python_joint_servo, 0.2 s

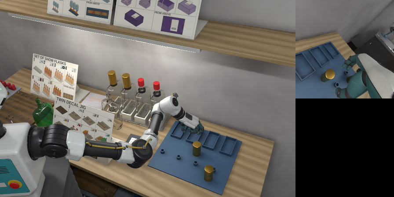R joints 9 57 71 18 -85 86, 339 -723 202, 1 0 -100, -17 -99 0, 57, tips 15 11 124, 24 83 125, 6 83 125, -10 40 66, -22 39 59. Torso joints 450. Base. Camera -698 -555 1328, 76 3 -65, -3 -100 -8
arm.servo_j([0.161, 0.988, 1.238, 0.321, -1.480, 1.507])
arm.gripper.move(0.057)
arm.move_thumb(0.015, 0.011, 0.124)
arm.move_index(0.024, 0.083, 0.125)
arm.move_middle(0.006, 0.083, 0.125)
arm.move_ring(-0.010, 0.040, 0.066)
arm.move_little(-0.022, 0.039, 0.059)
torso.move(0.450)
base.move(0.000, 0.000, 0.000)

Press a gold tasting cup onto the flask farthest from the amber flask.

arm.servo_j([0.003, 1.064, 1.212, 0.437, -1.407, 1.633])
arm.move_index(0.024, 0.084, 0.125)
arm.move_little(-0.021, 0.039, 0.060)
